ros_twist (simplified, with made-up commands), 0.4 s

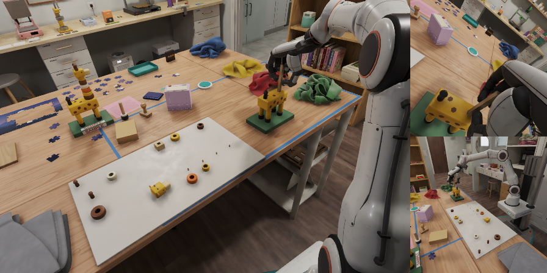R 627 -358 156, 6 0 -100, 100 4 6, 9, tips 24 44 155, 25 88 156, 9 61 97, -14 59 84, -31 58 76. Base. Camera 36 286 586, 69 -36 -63, -50 -86 -7

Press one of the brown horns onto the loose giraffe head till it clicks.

twist: {linear: {x: 0.000, y: -0.001, z: 0.006}, angular: {x: 0.00, y: 0.00, z: 0.00}}
gripper: {position: 0.009}
thumb: {thumb_x: 0.000, thumb_y: 0.000, thumb_z: 0.000}
index: {index_x: 0.000, index_y: 0.000, index_z: 0.000}
middle: {middle_x: -0.001, middle_y: 0.001, middle_z: 0.012}
ring: {ring_x: 0.000, ring_y: -0.001, ring_z: 0.018}
little: {little_x: 0.000, little_y: -0.001, little_z: 0.009}
cmd_vel: {linear: {x: 0.000, y: 0.000}, angular: {z: 0.000}}
